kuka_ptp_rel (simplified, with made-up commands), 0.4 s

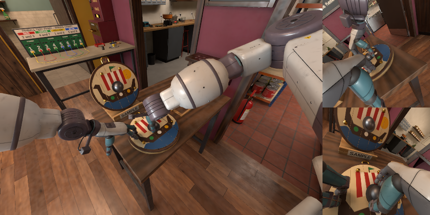R joints 133 44 -127 124 44 -71 110, 661 -167 869, 0 -2 -100, 96 -27 1, 59, tips 21 18 153, 30 98 155, 6 97 154. L joints -42 144 45 117 86 -14 4, 604 10 860, 3 -4 -100, -27 96 -5, 119, tips 21 14 152, 30 -130 154, 6 -131 155. Torso joints 426. Base. Head -23 41. Camera 217 -32 1388, 70 -29 -65, -39 -92 0

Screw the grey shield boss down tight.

R: PTP_REL {A1 10.08, A2 4.02, A3 -11.51, A4 -3.47, A5 6.58, A6 36.43, A7 -42.69}
R: GRIP(58.7)
L: PTP_REL {A1 1.00, A2 -0.53, A3 0.34, A4 0.45, A5 1.08, A6 -0.51, A7 -0.90}
SET_torso({t1 -6.8})
